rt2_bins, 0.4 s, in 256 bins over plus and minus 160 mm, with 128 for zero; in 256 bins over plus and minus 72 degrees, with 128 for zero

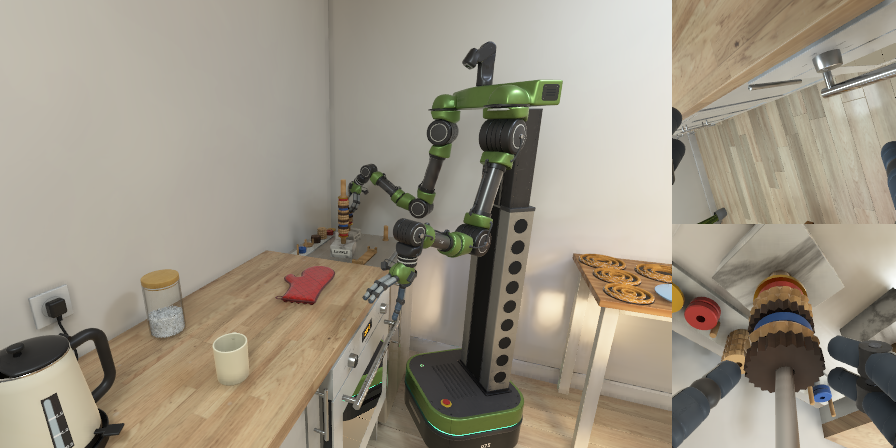R 458 -534 1041, 36 12 -93, -30 95 0, 57, tips 0 -38 145, 12 37 147, -12 36 146. L 583 464 982, 61 29 -74, -66 -32 -68, 126, tips 0 75 145, 12 -74 147, -12 -74 147. Base. Camera 894 1369 1513, -18 -94 -28, -98 19 -1

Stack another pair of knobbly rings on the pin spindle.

0 131 126 156 128 127 105 130 128 128 128 128 128 128 128 128 128 128 128 128 128 128 128 0 128 128 128 128 128 128 128 128 128 128 128 128
